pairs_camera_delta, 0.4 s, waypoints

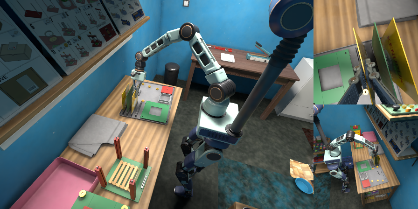R -159 -72 1187, -21 90 39, -97 -25 5, 1. Base. Camera 928, 7 -73 -68

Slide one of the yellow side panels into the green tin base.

position x=+3 y=-15 z=-16 rotation rx=+0.0 ry=-0.1 rz=-0.2 grip=-1 | base forward=+0 left=+0 turn_left=+0.0
